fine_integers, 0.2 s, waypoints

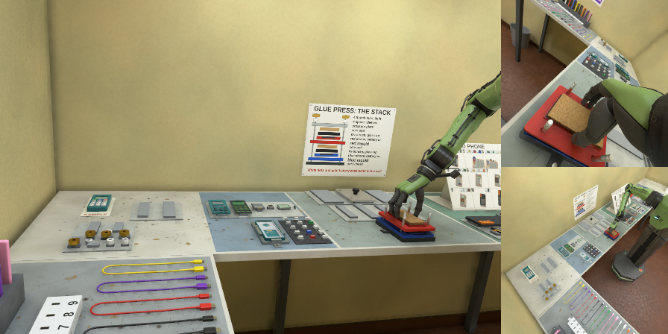R 271 -325 67, 1 1 -100, 96 27 1, 62, tips 15 8 125, 24 85 126, 6 86 126, -10 41 65. Base. Camera 775 914 478, 3 -97 -23, -100 -5 7
27145,-32511,6684,18958,25027,177,6232,1483,831,12452,2400,8538,12557,594,8587,12583,-1019,4053,6535,0,0,0

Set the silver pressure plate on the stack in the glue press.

27215,-32507,8409,18956,25026,180,6215,1480,865,12452,2397,8560,12557,654,8541,12587,-1020,4054,6577,0,0,-2
